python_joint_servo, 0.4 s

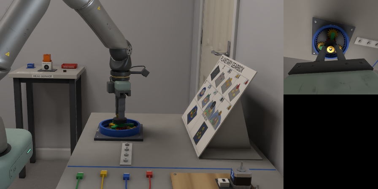R joints 5 29 46 113 -27 49 -140, 427 243 73, 0 0 -100, 28 -96 0, 33. Torso joints 415. Base. Camera 480 -973 422, 2 97 -22, 100 -1 2
arm.servo_j([0.092, 0.504, 0.810, 1.975, -0.478, 0.864, -2.444])
arm.gripper.move(0.033)
torso.move(0.415)
base.move(0.000, 0.000, 0.000)

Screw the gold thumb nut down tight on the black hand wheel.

arm.servo_j([0.170, 0.550, 0.922, 1.976, -0.564, 0.896, -2.845])
arm.gripper.move(0.000)
